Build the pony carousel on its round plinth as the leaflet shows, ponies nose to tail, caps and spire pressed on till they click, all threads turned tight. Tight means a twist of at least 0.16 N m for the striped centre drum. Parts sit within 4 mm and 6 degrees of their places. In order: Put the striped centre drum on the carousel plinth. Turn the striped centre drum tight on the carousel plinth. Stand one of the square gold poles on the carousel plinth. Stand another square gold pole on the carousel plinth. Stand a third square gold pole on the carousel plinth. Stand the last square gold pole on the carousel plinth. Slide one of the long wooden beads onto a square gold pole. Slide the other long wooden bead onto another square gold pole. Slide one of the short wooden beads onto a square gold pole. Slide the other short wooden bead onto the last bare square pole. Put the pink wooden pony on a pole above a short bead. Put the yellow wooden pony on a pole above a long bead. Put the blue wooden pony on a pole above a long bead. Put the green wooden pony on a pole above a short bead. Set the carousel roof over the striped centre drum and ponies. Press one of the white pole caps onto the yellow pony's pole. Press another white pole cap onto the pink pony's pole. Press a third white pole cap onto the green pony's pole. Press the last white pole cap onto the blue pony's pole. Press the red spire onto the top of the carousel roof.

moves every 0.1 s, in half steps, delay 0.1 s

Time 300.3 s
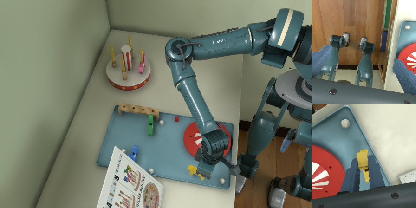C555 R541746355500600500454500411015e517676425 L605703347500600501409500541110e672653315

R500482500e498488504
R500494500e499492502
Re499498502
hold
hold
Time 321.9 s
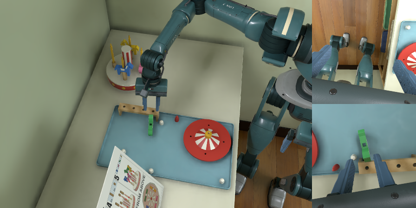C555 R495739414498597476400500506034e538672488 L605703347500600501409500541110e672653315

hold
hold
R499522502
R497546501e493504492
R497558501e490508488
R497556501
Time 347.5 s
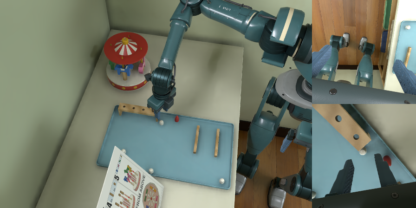C555 R504752417500600500567500574038e532668481 L605703347500600501409500541110e672653315

R500552496
R502546496
R501536498
R500528500
R500522500
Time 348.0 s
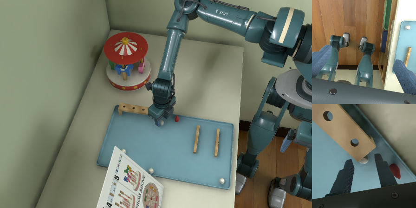C555 R504764416500600500567500574038e528668474 L605703347500600501409500541110e672653315

R500512500
hold
hold
R500498500500498500462
hold
R500500500500500500500
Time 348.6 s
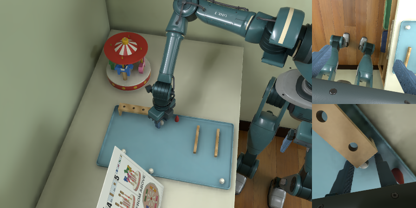C555 R504767416500600500567500575038e527668473 L605703347500600501409500541110e672653315

hold
hold
hold
hold
hold
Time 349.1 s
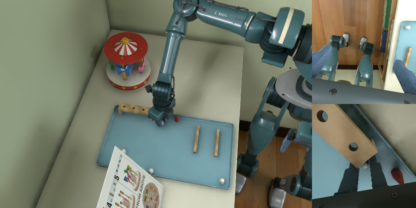C555 R504767416500600500567500575018e527668473 L605703347500600501409500541110e672653315

R500498500
R500484500
R500468500
R499448497
R499434497e524502532
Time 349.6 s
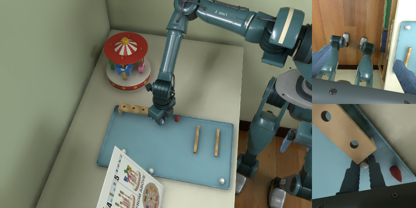C555 R504764416500600500567500575017e528668475 L605703347500600501409500541110e672653315

R500440500
R500458500
R500478500
R498492499
hold
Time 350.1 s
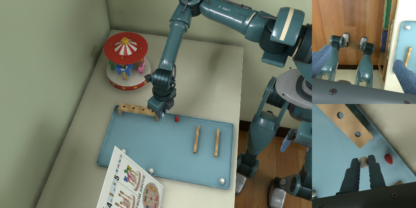C555 R504751416500600500566500575017e532668480 L605703347500600501409500541110e672653315

hold
R496488509500504500500
R490474524500508500500
R481460547500512500500
R473454567500518500500
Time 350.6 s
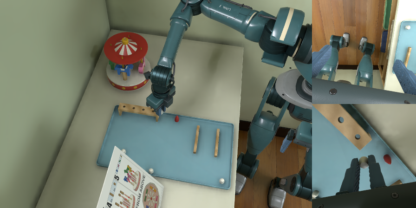C555 R503748418500600500569500573017e533668483 L605703347500600501409500541110e672653315

R467446584500522500500e550502552
R464442594500526500500e548502546
R463440598500526500500e547498541
R461438597502526501500e538494532
R460436598502526501500e530496524
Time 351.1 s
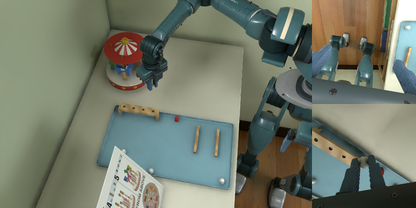C555 R495734440500600499582500558017e546667495 L605703347500600501409500541110e672653315

R463438598501526498500e522496518
R460440598501526498500e516494512
R462442595502526501500
R463442593502524501500
R467448584502522501500
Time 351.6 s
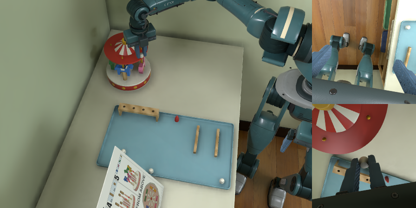C555 R484717466501600499593500536017e552666499 L605703347500600501409500541110e672653315

R472462569502518501500
R478478554502514501500
R480490548502512501500
R480498548500514500500e490504493
R481502547500512500500
